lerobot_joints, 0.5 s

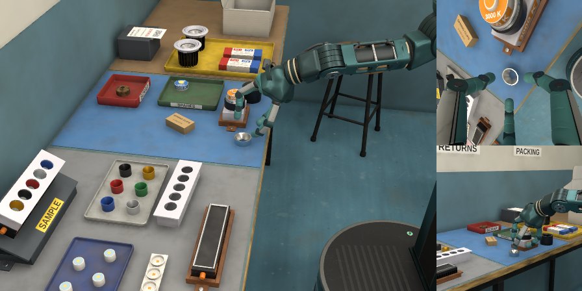R joints -9 -5 92 -40 -28 -126, 512 32 59, 47 4 -88, -85 28 -44, 59, tips 0 -38 152, 33 19 152, -33 19 152. Torso joints 788. Base. Camera 574 1067 736, 2 -81 -59, -100 -2 0
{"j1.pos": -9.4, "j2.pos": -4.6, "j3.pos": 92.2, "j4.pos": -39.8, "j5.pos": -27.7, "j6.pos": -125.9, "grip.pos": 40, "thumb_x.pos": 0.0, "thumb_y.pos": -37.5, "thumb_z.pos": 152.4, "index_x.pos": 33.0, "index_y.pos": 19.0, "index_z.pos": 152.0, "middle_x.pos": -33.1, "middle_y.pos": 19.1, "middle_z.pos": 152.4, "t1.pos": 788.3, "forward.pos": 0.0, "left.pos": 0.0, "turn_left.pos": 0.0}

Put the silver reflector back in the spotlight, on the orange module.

{"j1.pos": -8.5, "j2.pos": 7.9, "j3.pos": 83.8, "j4.pos": -22.2, "j5.pos": -46.2, "j6.pos": -145.9, "grip.pos": 34, "thumb_x.pos": 0.0, "thumb_y.pos": -31.9, "thumb_z.pos": 151.7, "index_x.pos": 27.8, "index_y.pos": 16.5, "index_z.pos": 151.5, "middle_x.pos": -27.7, "middle_y.pos": 15.9, "middle_z.pos": 151.9, "t1.pos": 788.3, "forward.pos": 0.0, "left.pos": 0.0, "turn_left.pos": 0.0}
